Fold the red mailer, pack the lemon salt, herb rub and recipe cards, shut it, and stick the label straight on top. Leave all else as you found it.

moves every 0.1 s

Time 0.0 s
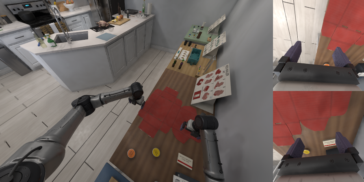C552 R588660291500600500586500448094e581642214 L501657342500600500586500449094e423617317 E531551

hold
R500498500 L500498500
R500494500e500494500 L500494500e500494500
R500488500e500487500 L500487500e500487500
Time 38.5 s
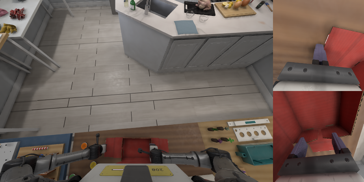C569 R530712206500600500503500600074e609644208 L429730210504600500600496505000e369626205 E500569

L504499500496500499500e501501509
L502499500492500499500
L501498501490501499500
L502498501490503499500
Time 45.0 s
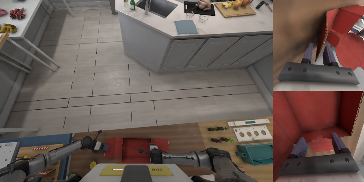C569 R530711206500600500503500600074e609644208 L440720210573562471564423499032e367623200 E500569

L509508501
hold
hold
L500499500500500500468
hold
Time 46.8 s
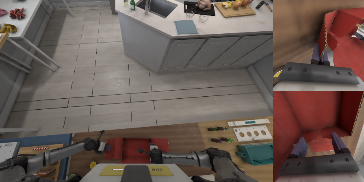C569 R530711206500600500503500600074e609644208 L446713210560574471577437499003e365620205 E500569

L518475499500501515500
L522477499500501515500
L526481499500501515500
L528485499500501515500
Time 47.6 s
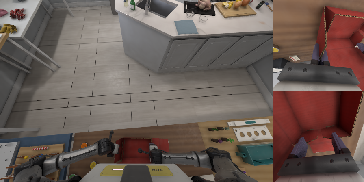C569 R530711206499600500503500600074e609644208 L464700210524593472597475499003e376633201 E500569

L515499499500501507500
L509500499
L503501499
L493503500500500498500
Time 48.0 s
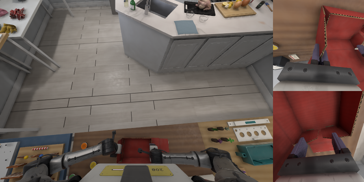C569 R530711206499600500503500600074e609644208 L466700210519594472598479498003e381638201 E500569

L485505500500501495500
L478508500500501493500
L476510500500501491500
L478512500500501490500
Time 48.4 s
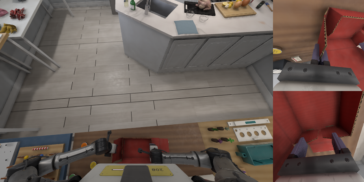C569 R530711206500600500503500600074e610644208 L458703210529592472595469498003e373630201 E500569

L481512500500501490538
L489508500
L496503500500500498500
hold
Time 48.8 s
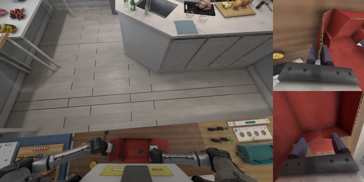C569 R530711206500600500503500600074e609644208 L454706210536589472593462499020e369625202 E500569

hold
hold
hold
hold
L499498500
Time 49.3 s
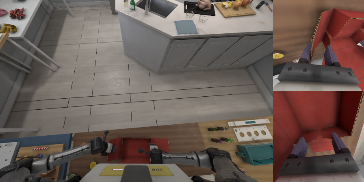C569 R530711206500600500503500600074e609644208 L454706210536589472593462498041e369625202 E500569

L493488500500500499500
L487476500500500498500
L483470500500500498500
L484472500500500498500
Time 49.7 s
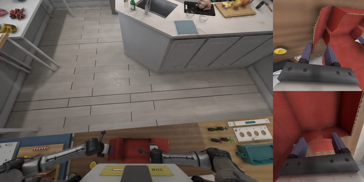C569 R530711206500600500503500600074e609644208 L449697210537588472592461498041e363618202 E500569

L490482500
hold
hold
hold
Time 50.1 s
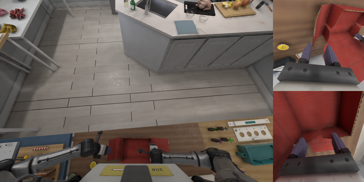C569 R530711206500600500503500600074e609644208 L447693210538588472591460498041e360613203 E500569

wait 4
L500500500
hold
hold
L491503500499500497460
L481507500499501494500
L469510501500500492500
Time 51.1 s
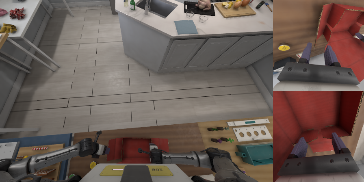C569 R530711206500600500503500600074e609644208 L443694210542586471590456498040e358610204 E500569

L468512501500500491500
L480519501500500490500
L498526501500500490500
L514531501500500491500
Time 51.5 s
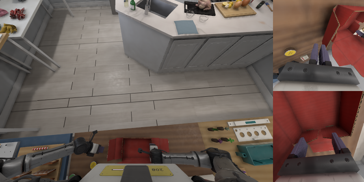C569 R530711206500600500503500600074e609644208 L436702210553580471583444498004e357607206 E500569

L520531500500500492500
L519525500500500493500
L515517500500500495500
L519508500497502496500
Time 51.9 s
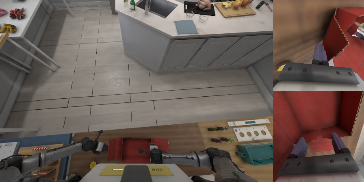C569 R530711206500600500503500600074e609644208 L443712210561574471577436498000e363618206 E500569

L527501500495505497500
L528493500496504501500
L522487500498502507500e506507506
L521486499499500509500e506507503
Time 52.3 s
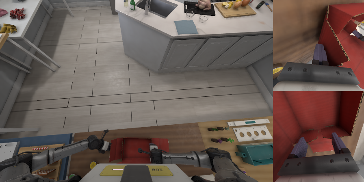C569 R530711206500600500503500600074e609644208 L453710210558573464578437498000e367624208 E500569

L521488500500500510500e509510500
L522491499500500510500
L521492499501500510500
L522492499504498508500
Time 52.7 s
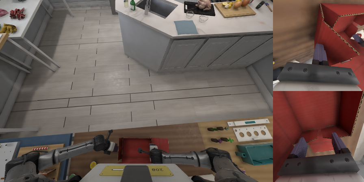C569 R530712206500600500503500600074e609644208 L462706210548581465586449498000e372629207 E500569

L520491500506496507500
L512494500505497504500
hold
L500500500
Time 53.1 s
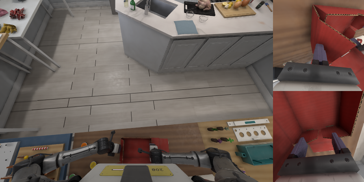C569 R530712206500600500503500600074e609644208 L468704209543586472589454498000e375632203 E500569

hold
hold
hold
L502500500500500503510
L505499500500500505509
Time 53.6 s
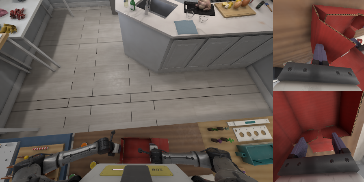C569 R530712206500600500503500600074e609644208 L468704209542586472590456498000e376633203 E500569

L507498500500500506500
L506499500500500506522
L504502500500500506500
L503505500500500505530
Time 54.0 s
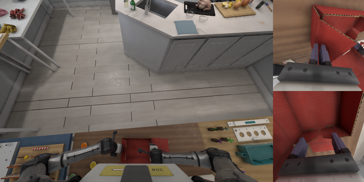C569 R530712206500600500503500600074e609644208 L470704209535589472593463498008e379636203 E500569

L502507500500500505500
L503507500500500505532
L503507500500500504500
L503506500500500504524
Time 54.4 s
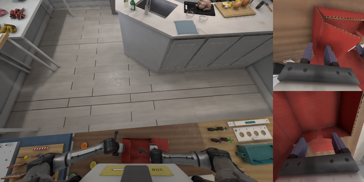C569 R530712206500600500503500600074e609644208 L471707209529592472595470498040e383639203 E500569

L503505500500500504500
L503505500500500503509
L504507500
L505507500500500501504
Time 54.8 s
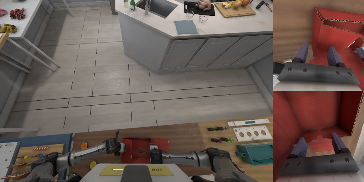C569 R530712206500600500503500600074e609644208 L472709209525593472596474499058e386641202 E500569

L506508500
L506508500
L504507500500501501500
L502506500500501503500
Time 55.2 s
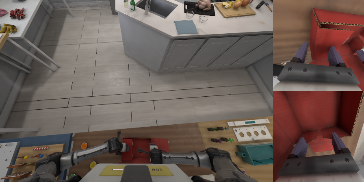C569 R530712206500600500503500600074e609644208 L475712209524593472597475498062e388643202 E500569

L502506500500500504500
L503506500500500504500
hold
L500501500500500501500
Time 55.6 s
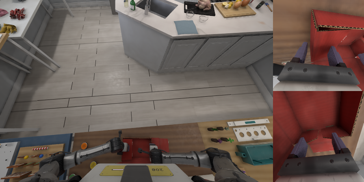C569 R530712206499600500503500600074e609644208 L476714209520594472598479498062e391645203 E500569

hold
hold
L500503500500500502497
L500506500500500504500
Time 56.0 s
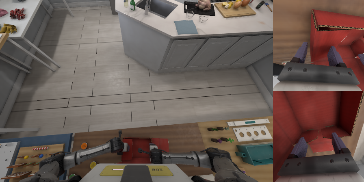C569 R530712206500600500503500600074e609644208 L475714209519594472598480498062e392645202 E500569

L501507500500500505496
L501507500500500505500
L500508500500500506500
L499509500500500506494
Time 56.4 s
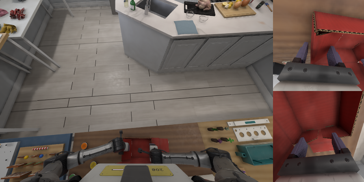C569 R530712206500600500503500600074e609644208 L476717209512595472599487498058e395647203 E500569

L500509500500500505500
L498508500500500505495
L498507500500500505500
L497507500500500504495
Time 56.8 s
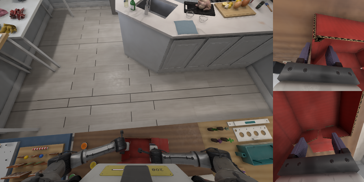C569 R530712206500600500503500600073e609644208 L476720209506596472600493498047e398649203 E500569

L496506499500500504500
L495506499500500504488
L494506500500500504500
L491505500500500504466
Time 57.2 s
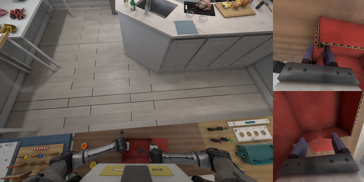C569 R530712206500600500503500600073e609644208 L474722209501596473600498498031e399650203 E500569

L492503500500500505500
L493501500500500506500
L494502500500500506500
L496503500
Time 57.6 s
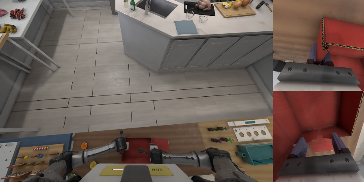C569 R530712206500600500503500600074e609644208 L472722209498596473600502498009e399649203 E500569

L499503500500500500500e499500504
L498503500500500496500
L498502500500500493500
L497502500500500491500
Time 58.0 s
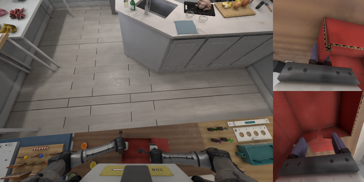C569 R530712206499600500503500600074e609644208 L472722209501596472600499498009e397649203 E500569

L497501500500500489500
L496500500500500489500
L497500500500501493500
L499501499500501499500
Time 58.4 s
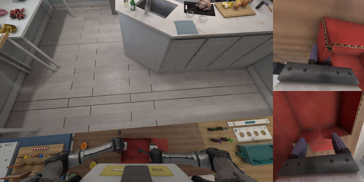C569 R530712206499600500503500600074e609644208 L471722210505596472600494499011e395647203 E500569

L500501499500501503500
L501500499500501503500
L502500499500500498500
L502500499500500493500
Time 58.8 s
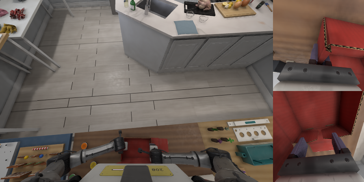C569 R530712206500600500503500600074e609644208 L471722210500596472600499498009e397648203 E500569

L501500499500500489500
L501500499500501487500
L500500499500501492500
L500501499500501499500
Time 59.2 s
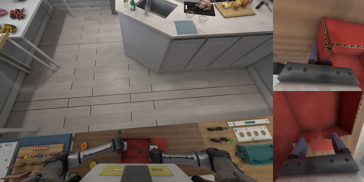C569 R530712206499600500503500600074e609644208 L471722210506596472600494498011e395647203 E500569

L500501499500501503500
L500501499500501503500
L501501499500500501500
hold
